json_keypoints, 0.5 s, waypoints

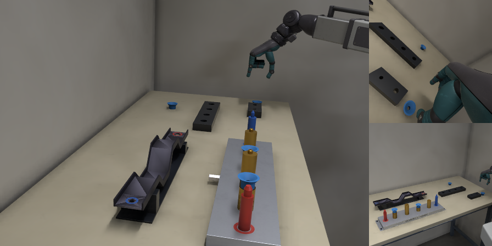R 704 -37 950, 0 0 -100, 87 50 0, 37, tips 15 9 122, 15 86 123, 6 37 87, -9 31 78, -18 32 70. Base. Camera 122 1294 1214, 54 -78 -32, -81 -58 4
{"arm": {"points": [703.7, -37.6, 1069.7, 679.8, -51.7, 949.6, 728.8, -23.3, 949.8], "thumb": [14.9, 9.4, 121.9], "index": [15.5, 85.5, 122.8], "middle": [5.9, 36.7, 87.0], "ring": [-8.5, 31.4, 78.2], "little": [-18.5, 32.3, 70.3]}, "base": [0.0, 0.0, 0.000]}

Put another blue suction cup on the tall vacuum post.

{"arm": {"points": [706.6, -46.1, 987.5, 682.8, -61.0, 867.4, 731.9, -32.6, 867.5], "thumb": [14.9, 9.2, 121.9], "index": [15.4, 85.9, 122.9], "middle": [5.8, 36.2, 86.6], "ring": [-8.5, 31.4, 78.0], "little": [-18.3, 32.4, 70.7]}}
